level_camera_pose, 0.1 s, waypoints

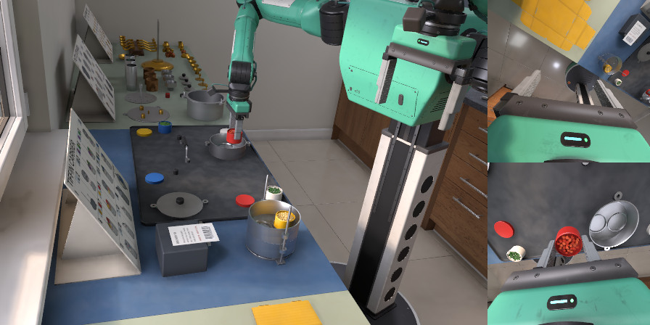R 31 598 1388, 0 100 1, -31 -1 95, 51. L 294 217 669, 0 100 0, -60 -1 80, 110. Base. Camera 1504, 5 46 89, 99 -10 0
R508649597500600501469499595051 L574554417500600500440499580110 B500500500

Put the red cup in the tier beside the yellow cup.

R490647587499600501469499595042 L574554417500600500440500580110
